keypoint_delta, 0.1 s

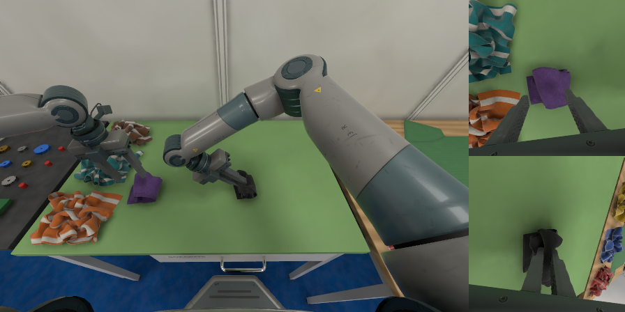R 25 527 346, 69 72 9, 72 -69 10, 13. L -339 464 330, 8 100 2, 99 -8 14, 70. Base. Head 0 48. Camera 1369, 0 75 67, 100 0 0

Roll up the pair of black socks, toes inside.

R535500505505495498495504497 L500500500500500500500500500 B500500500
